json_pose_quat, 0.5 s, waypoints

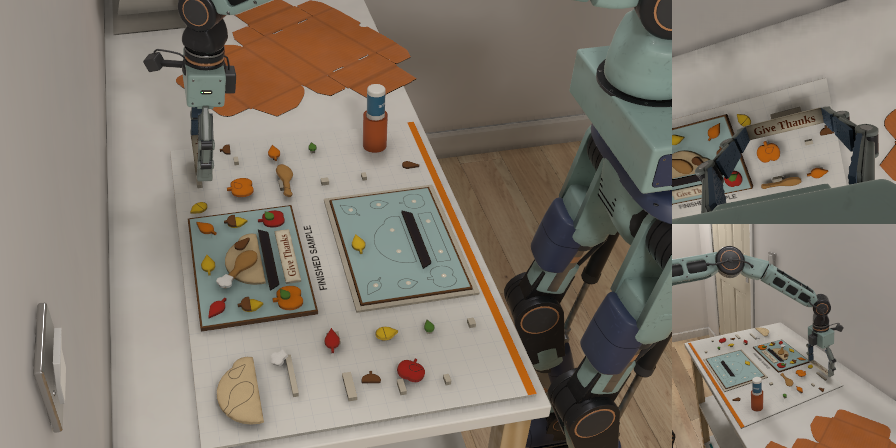R 695 -234 62, 13 0 -99, 0 -100 0, 119. Base. Camera 711 1060 1018, -14 -74 -66, -98 20 -1
{"arm": {"position": [0.695, -0.234, 0.062], "rotation": [0.002, -0.998, 0.000, -0.064], "gripper": 0.119}, "base": [0.000, 0.000, 0.000]}

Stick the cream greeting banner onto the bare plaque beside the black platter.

{"arm": {"position": [0.530, -0.122, 0.067], "rotation": [0.003, -0.998, 0.004, -0.062], "gripper": 0.111}}
